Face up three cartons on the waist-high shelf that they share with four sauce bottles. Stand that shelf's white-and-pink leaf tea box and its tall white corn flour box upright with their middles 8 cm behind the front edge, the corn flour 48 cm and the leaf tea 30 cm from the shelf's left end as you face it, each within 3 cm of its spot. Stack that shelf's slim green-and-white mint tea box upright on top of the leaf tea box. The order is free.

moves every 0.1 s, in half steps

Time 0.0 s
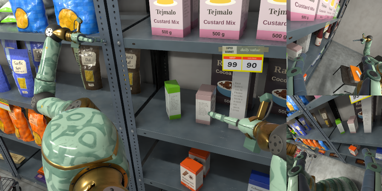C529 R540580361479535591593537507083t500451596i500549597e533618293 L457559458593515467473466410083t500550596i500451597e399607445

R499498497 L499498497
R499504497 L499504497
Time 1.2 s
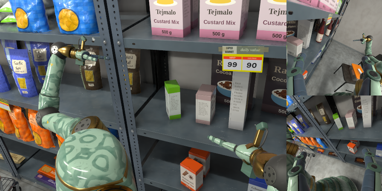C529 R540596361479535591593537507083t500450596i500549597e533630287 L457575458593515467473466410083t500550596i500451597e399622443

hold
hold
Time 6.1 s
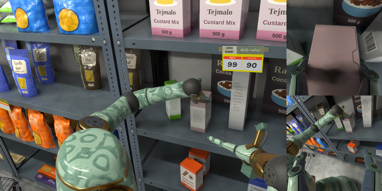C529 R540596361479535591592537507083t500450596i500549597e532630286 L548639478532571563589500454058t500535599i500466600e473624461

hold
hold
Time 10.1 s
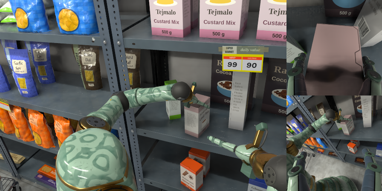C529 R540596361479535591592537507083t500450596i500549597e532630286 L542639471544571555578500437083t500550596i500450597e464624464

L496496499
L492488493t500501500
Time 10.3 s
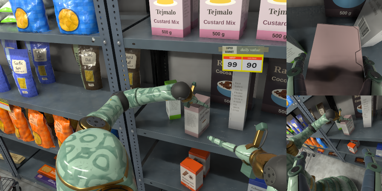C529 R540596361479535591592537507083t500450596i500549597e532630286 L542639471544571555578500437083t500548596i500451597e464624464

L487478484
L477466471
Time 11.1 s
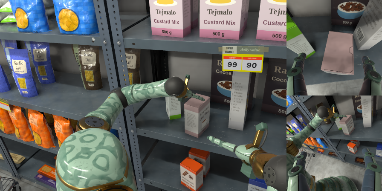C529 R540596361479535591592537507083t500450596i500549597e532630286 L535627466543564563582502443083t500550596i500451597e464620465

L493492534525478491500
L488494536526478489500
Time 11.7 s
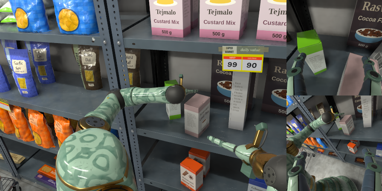C529 R540596361479535591592537507083t500450596i500549597e532630286 L531625478530539587594504466083t500550596i500451597e461621465

L466498532523482492500e480444507
L462498530521482491500e478436506
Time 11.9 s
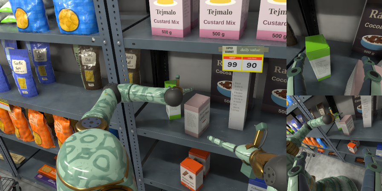C529 R540596361479535591592537507083t500450596i500549597e533631287 L526624483524528593597503474083t500550596i500451597e458615466

L460500529519482490500e482442502
L464502525516486493500e486452497
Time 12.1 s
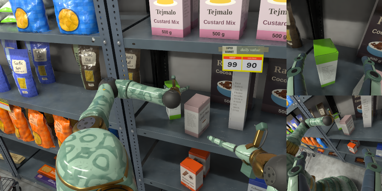C529 R540596361479535591592537507083t500450596i500549597e532630286 L523624485520523595598501479083t500550596i500451597e455609467

L474502518510490496500e494468498
L486500509505494498500e499480497
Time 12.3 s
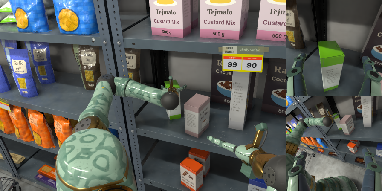C529 R540596361479535591592538507083t500450596i500549597e533631286 L520625487517518597599500483083t500550596i500451597e454606466

L492498503e503492499
Le503496499
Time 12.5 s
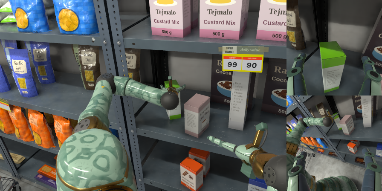C529 R540596361479535591592537507083t500450596i500549597e533631287 L520625488516517597599500484083t500550596i500451597e454605466

hold
hold
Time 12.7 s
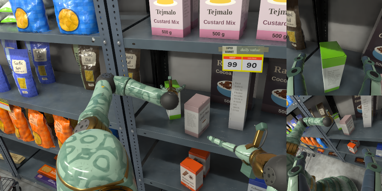C529 R540596361479535591592537507083t500450596i500549597e533631287 L520625488516517597599500484083t500550596i500451597e454604466

L500500500
L499502508
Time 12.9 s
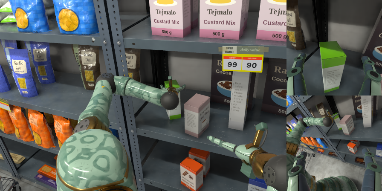C529 R540596361479535591592537507083t500450596i500549597e533631287 L520625488516518597599500484083t500550596i500451597e454604466

L500504522
L502510539e498490499
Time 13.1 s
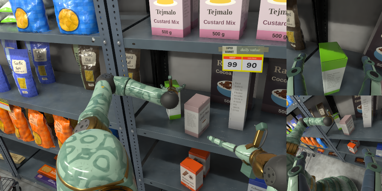C529 R540596361479535591592537507083t500450596i500549597e533631287 L520626491516518597599500484083t500550596i500451597e453605466

L503516551e505486498
L503526546e510486497
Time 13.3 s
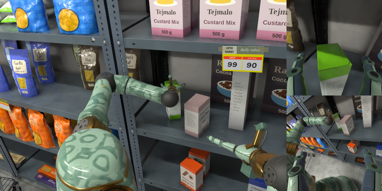C529 R540596361479535591592537507083t500450596i500549597e533631287 L521627496516518597599500484083t500550596i500451597e454603466

L501538535e516492498
L498546521e525496497
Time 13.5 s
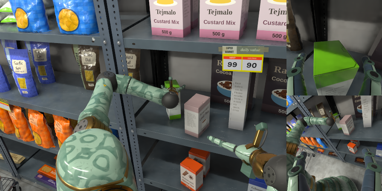C529 R540596361479535591592537507083t500450596i500549597e533631287 L521633501516518597599500484083t500550596i500451597e455602466

L498548510t500497500i500503500e529498497
L499540504t500492502i500511503e525500497
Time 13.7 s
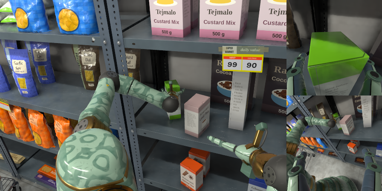C529 R540596361479535591592537507083t500450596i500549597e533631287 L521638502516517597599500484083t500548596i500453597e457602466

L499528502t500498500i500502500e520500497
L498514499t500492502i500511503
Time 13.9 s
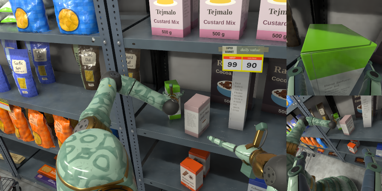C529 R540596361479535591592537507083t500450596i500549597e533631287 L521640502516517597599500484077t500544597i500457598e459602465

Lt500502499i500497498
hold
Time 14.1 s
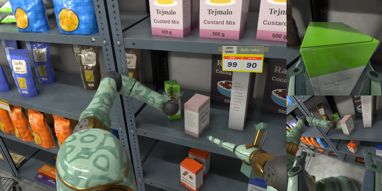C529 R540596361479535591592537507083t500450596i500549597e533631287 L521641502516518597599500484072t500542598i500460599e459602465

L498498499t500500499i500499498
Lt500489499i500509499
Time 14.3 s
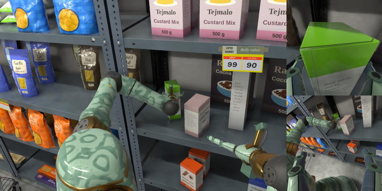C529 R540596361479535591592537507083t500450596i500549597e533631287 L521641502516518597599500484076t500544597i500457597e459602465

Lt500488500i500511500
Lt500489500i500511500
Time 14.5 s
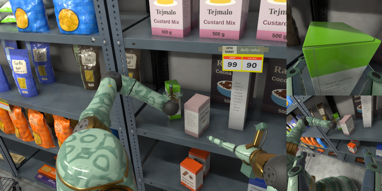C529 R540596361479535591592537507083t500450596i500549597e533631287 L521641502516518597599500484062t500536597i500463597e459602465

Lt500494500i500498500
Lt500497500i500508500
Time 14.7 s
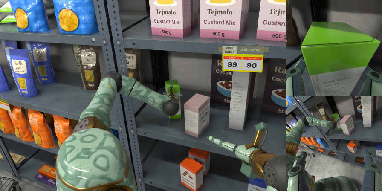C529 R540596361479535591592537507083t500450596i500549597e533631287 L521641502516518597599500484056t500531597i500464597e459602465

Lt500488500i500530495
Lt500474495i500547483
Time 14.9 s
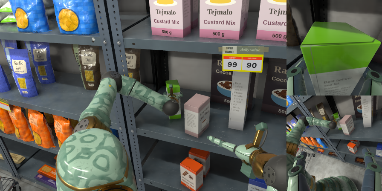C529 R540596361479535591592537507083t500450596i500549597e533631287 L521641502516518597599500484051t500531597i500469597e459602465

Lt500469491i500547477
Lt500468490i500547475
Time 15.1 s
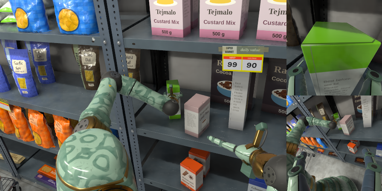C529 R540596361479535591592537507083t500450596i500549597e533631287 L521641502516518597599500484049t500530597i500470597e459602465

Lt500466486i500547473
hold
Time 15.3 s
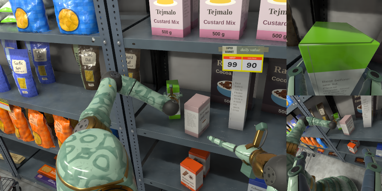C529 R540596361479535591592537507083t500450596i500549597e533631287 L521641502516518597599500484048t500528596i500469597e459602465

Lt500469489i500547474
Lt500472491i500545477
Lt500474492i500544479
L498496499t500475494i500542482
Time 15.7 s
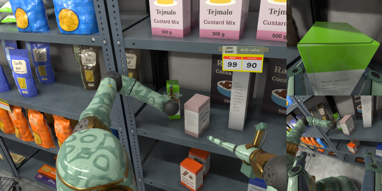C529 R540596361479535591592537507083t500450596i500549597e533631287 L521641502516518597599500484048t500528596i500469597e459602465

L498484499t500476494i500541483
L497466497t500477495i500540484
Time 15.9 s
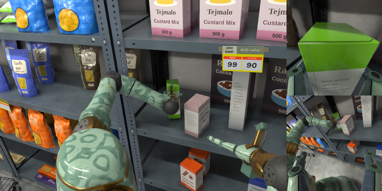C529 R540596361479535591592537507083t500450596i500549597e533631287 L521639502516518597599500484049t500529596i500469597e459602465

L494442493500502500500i500539484
L494420489500506500500e464500503
